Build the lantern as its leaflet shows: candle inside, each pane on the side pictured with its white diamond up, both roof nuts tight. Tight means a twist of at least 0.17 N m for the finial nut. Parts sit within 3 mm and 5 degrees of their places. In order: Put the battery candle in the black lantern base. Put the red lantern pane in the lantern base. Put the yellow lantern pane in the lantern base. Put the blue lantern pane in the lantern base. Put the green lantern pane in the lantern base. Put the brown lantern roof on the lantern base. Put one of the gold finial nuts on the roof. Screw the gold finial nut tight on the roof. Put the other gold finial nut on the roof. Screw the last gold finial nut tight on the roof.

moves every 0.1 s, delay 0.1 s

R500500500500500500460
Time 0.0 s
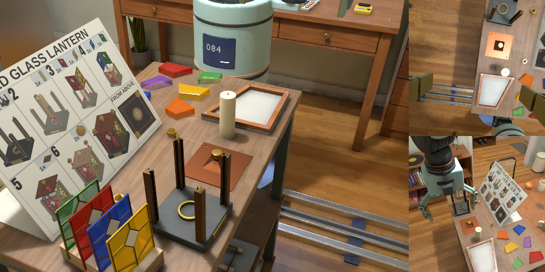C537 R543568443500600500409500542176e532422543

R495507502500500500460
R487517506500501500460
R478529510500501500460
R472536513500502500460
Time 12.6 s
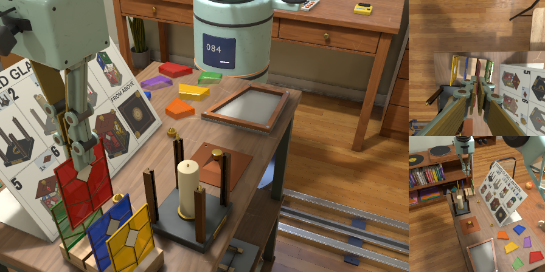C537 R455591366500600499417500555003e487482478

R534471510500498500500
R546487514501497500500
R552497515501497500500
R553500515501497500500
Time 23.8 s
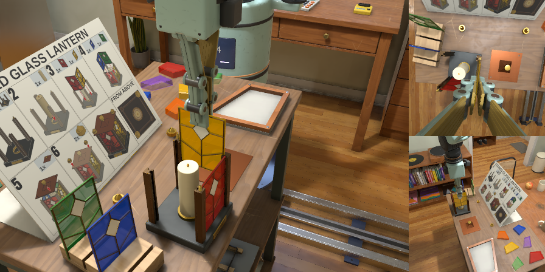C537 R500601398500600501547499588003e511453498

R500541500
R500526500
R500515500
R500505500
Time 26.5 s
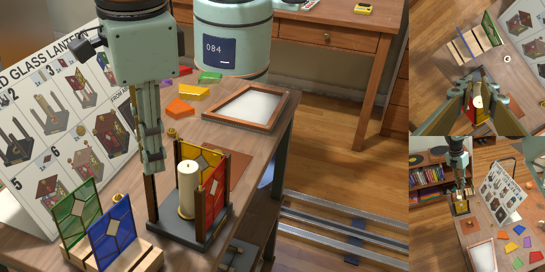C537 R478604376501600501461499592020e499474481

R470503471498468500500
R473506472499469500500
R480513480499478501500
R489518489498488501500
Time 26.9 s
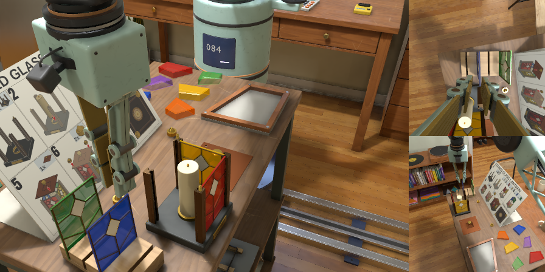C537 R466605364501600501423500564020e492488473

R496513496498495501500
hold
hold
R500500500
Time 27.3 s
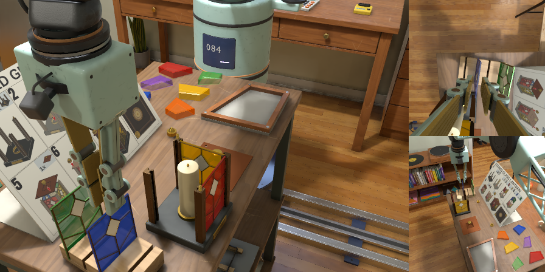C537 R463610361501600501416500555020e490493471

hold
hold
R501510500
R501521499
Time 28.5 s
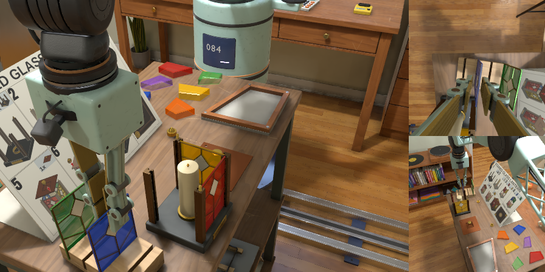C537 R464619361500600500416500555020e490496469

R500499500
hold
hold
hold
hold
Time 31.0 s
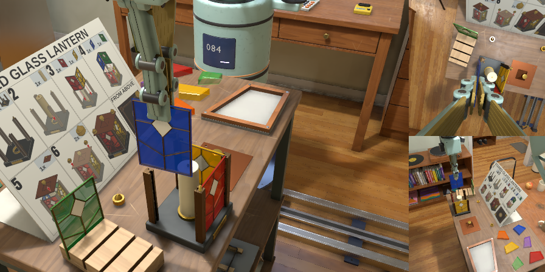C537 R485578374499600499534501594003e504464488

R504515502501507499500
R501508501
R500503500
R500501500
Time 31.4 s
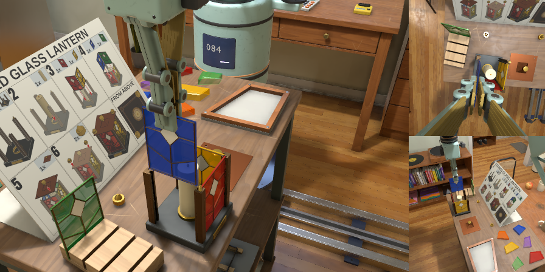C537 R488584376500600500547500588003e505465487

hold
hold
hold
R500502500
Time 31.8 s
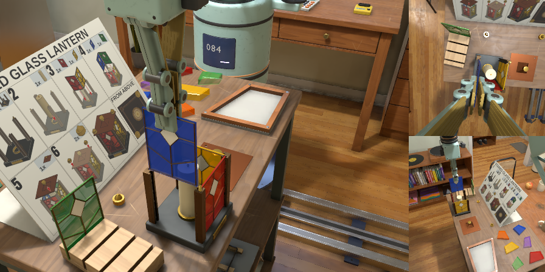C537 R488584376500600500547500588003e505465487

R500504500
R500506500
R500506500
hold
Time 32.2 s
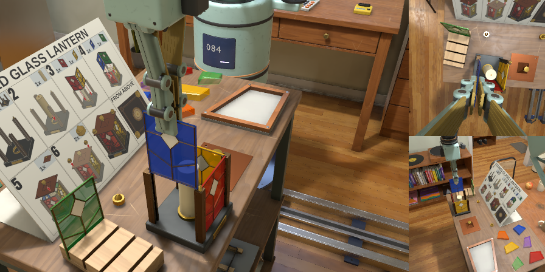C537 R488586376500600500547500588003e505465487

hold
hold
hold
R500515500
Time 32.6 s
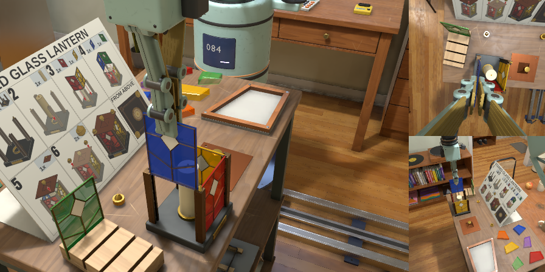C537 R488587376500600500547500588003e505465487

R500532500
R500548499
R500551500
R500548500
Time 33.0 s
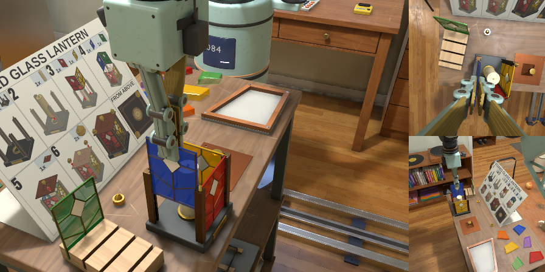C537 R488601376500600501547499588003e504470483

R500540500
R500526500
R500515500
hold
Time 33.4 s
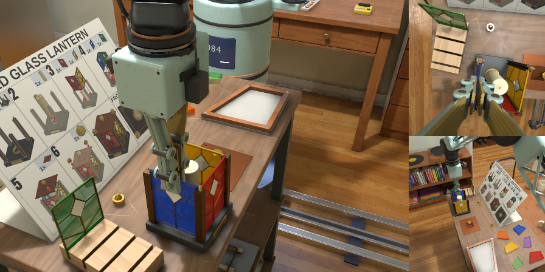C537 R487616376500600500547499588003e504476479

R500501500
R500500500
hold
R500500500500500500514
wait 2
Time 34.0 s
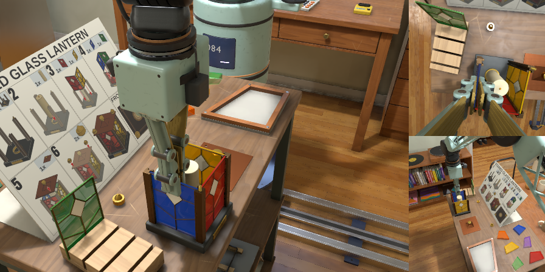C537 R488617376500600500547500588003e504476479

hold
hold
hold
hold
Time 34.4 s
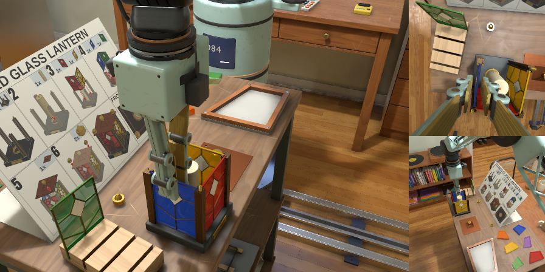C537 R488617376500600500547500588020e504476479

hold
R500485500
R498470500500498500500
R488466499500488500500
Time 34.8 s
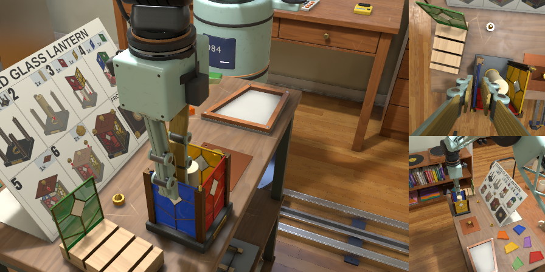C537 R488617376500600500547500588020e504475479

R478476498500477500500
R470490497501470500500
R468496498501467500500
R468501497500467500500
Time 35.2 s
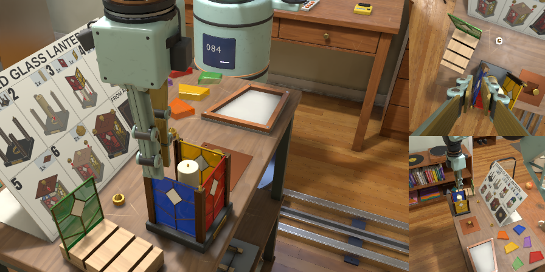C537 R480604375500600500520500598020e500473482

R468503497500467500500
R468500497500467501500
R468501497500467501500
R468501497500467501500
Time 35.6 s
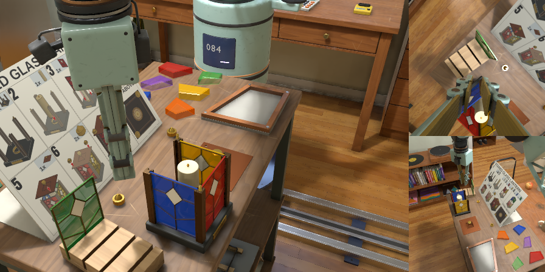C537 R466604374501600500472500596020e492477480

R468501497500468500500
R469502497499468500500
R471504497499470501500
R479511498500479501500
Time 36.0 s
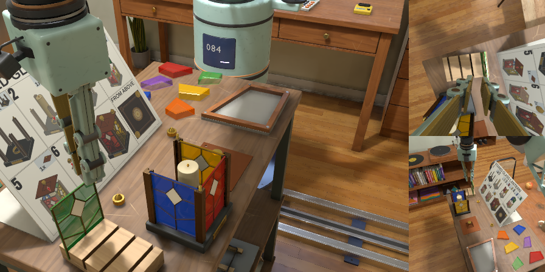C537 R453605372501600500430501572020e485482479

R488516498500488501500
R496512500
R499504501499499501500
R500500500
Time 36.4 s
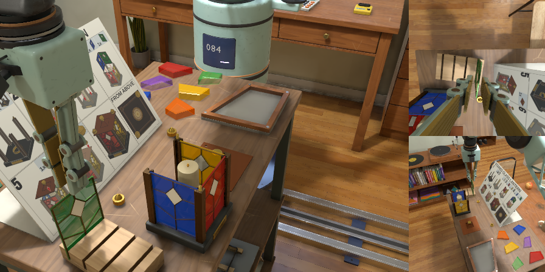C537 R447610372501600501416500555020e481486477

hold
R500501500
R499510501
R499520501500501500500
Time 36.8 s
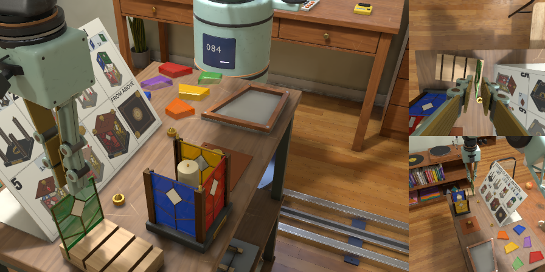C537 R447610372500600500416500555020e481486478

R499525500
R499520500
R500511500
hold
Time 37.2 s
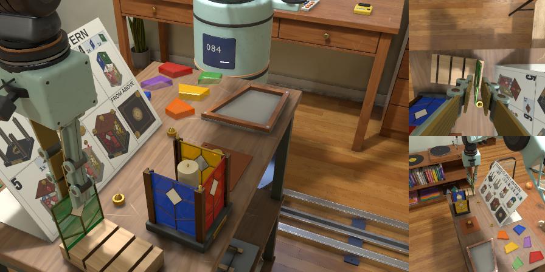C537 R446618372500600500417500556020e480489476

hold
R500499500500500500480
hold
hold
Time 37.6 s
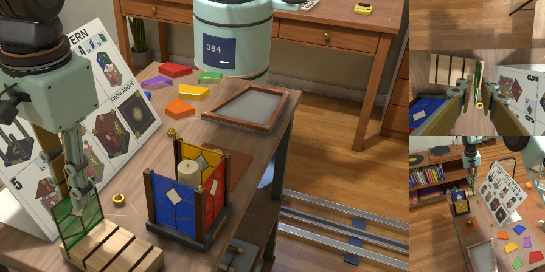C537 R447619372500600500417500556019e480489476

hold
hold
hold
hold
hold
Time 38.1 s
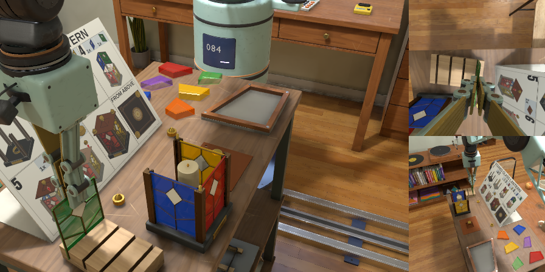C537 R447619372500600500417500556003e480489476

R499485500
R499468500
R500452501
R500447500
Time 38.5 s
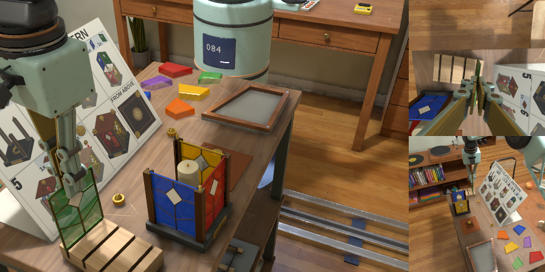C537 R446611372500600500417500556003e481487477

R501444500
R502444501
R509449505
R518456510501499500500
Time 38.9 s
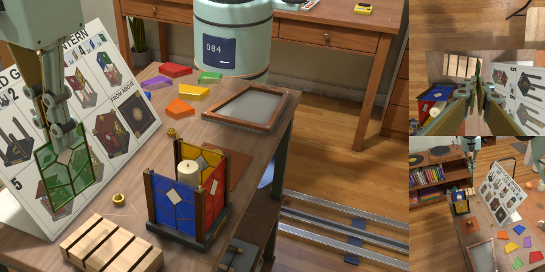C537 R447588372500600499417500556003e483479482

R532471518501497500500
R543488524501496500500
R548498527501496500500
R549499528501496500500
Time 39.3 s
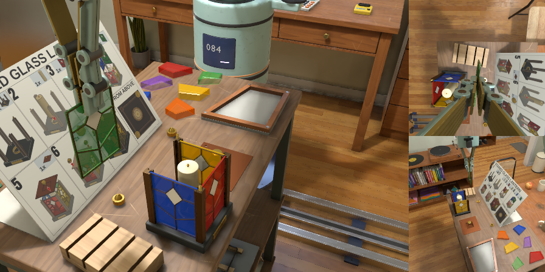C537 R461578381499600499415500552003e490465490

R547499527501496499500
R543501525502496498500
R530509518
R516517509502499498500
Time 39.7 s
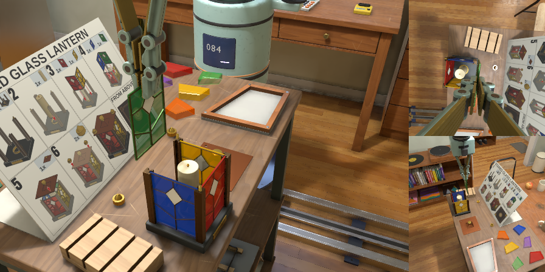C537 R480578392499600499412500547003e502452500

R505516502
R500509500
hold
hold
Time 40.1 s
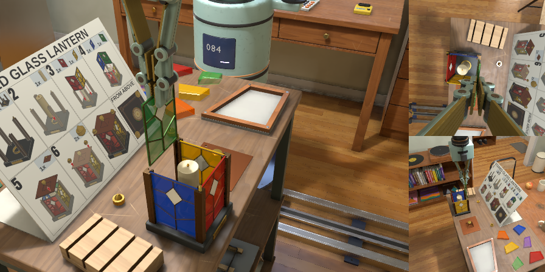C537 R482584393500600500412500547003e503453499

hold
R500502500
R500504499
R500506499
R500505500
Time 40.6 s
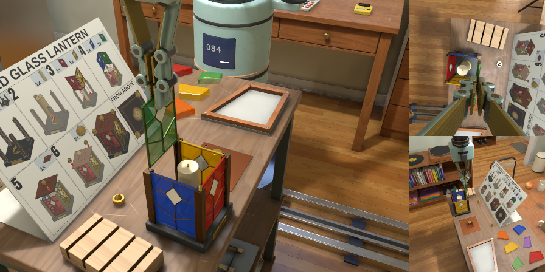C537 R482585393500600500412500547003e503453499

R500504500
hold
hold
hold
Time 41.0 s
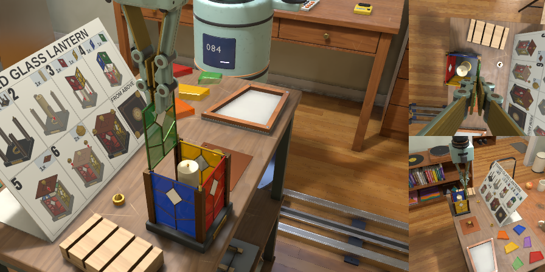C537 R482587393500600500412500547003e503454498

R500515500
R500532500
R500548500
R500551500
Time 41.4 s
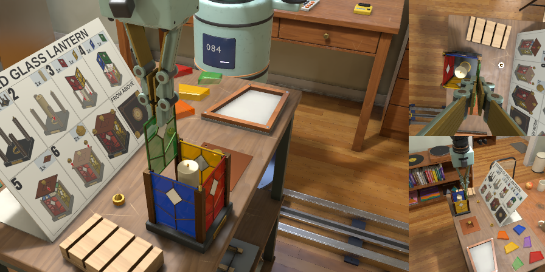C537 R482593393500600500412500547003e502456496

R500547500
R500540500
R500526500
R500514500
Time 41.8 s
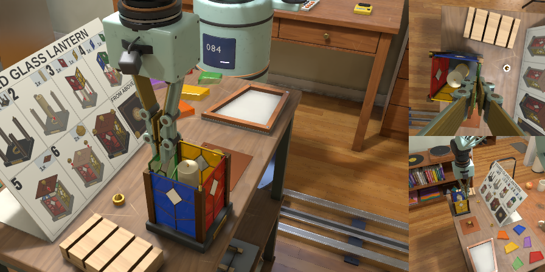C537 R482614393500600500412500547003e501463489

R500505500
hold
hold
R500501500500500500514
hold
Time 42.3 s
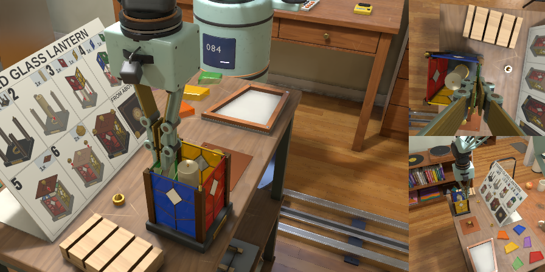C537 R482617393500600500412500547003e501465488

hold
hold
hold
hold
hold
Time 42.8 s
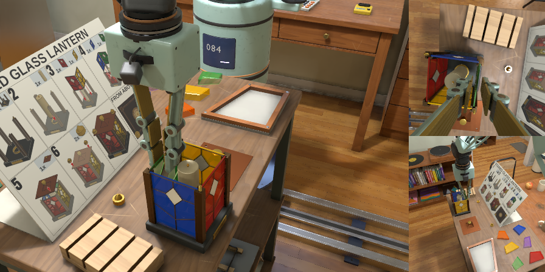C537 R482617393500600500412500547020e501465488

hold
R500485500
R502472502500500500526
R510467514
R519475526
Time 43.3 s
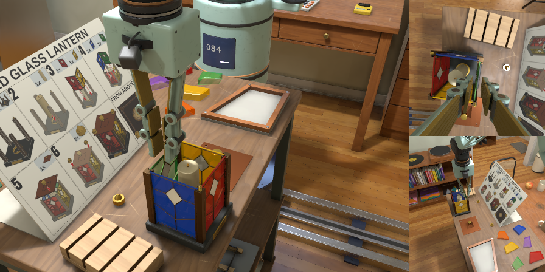C537 R483609393500600500412501547020e501462490

R527487537
R531494541
R532500543
R532500543
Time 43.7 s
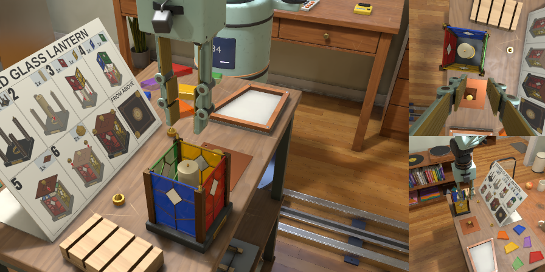C537 R492605407500600499412501547046e507450502

R531505542
R528514538
R518530525
R508544511
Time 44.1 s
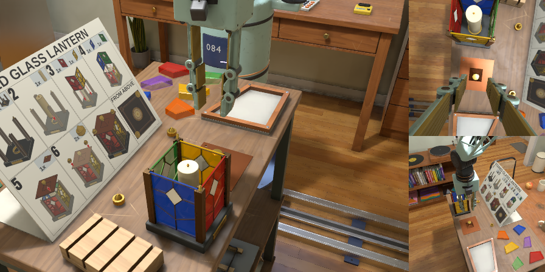C537 R506608426499600498412500547046e514441511

R502553502
R501550501
R500538501
R500526500
